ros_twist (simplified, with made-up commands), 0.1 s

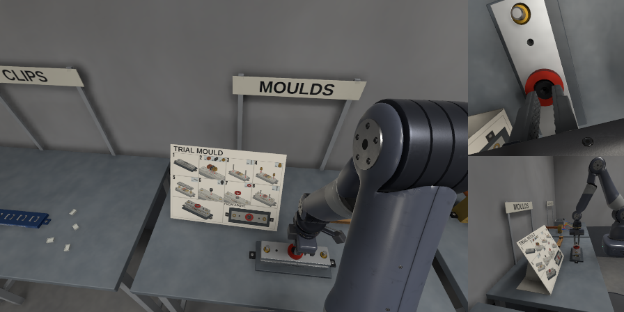R 365 50 101, 0 0 -100, -99 -14 0, 17. Base. Camera 21 173 796, 70 17 -69, 24 -97 0

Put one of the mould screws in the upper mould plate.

twist: {linear: {x: -0.003, y: -0.002, z: 0.014}, angular: {x: 0.00, y: 0.00, z: 0.00}}
gripper: {position: 0.032}
cmd_vel: {linear: {x: 0.000, y: 0.000}, angular: {z: 0.00}}
